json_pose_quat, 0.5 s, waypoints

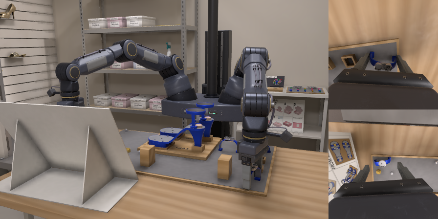R 675 -351 884, 0 0 -100, -99 -12 0, 82. L 680 312 805, 0 0 -100, 97 -22 0, 78. Base. Camera 1524 409 1199, -89 -40 -22, -40 91 -2
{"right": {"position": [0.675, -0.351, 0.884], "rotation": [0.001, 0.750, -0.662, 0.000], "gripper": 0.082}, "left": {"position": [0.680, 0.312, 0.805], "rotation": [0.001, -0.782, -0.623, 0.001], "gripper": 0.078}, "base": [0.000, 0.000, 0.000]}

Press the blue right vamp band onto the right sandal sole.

{"left": {"position": [0.600, 0.215, 0.921], "rotation": [-0.001, -0.762, -0.647, -0.001], "gripper": 0.068}}
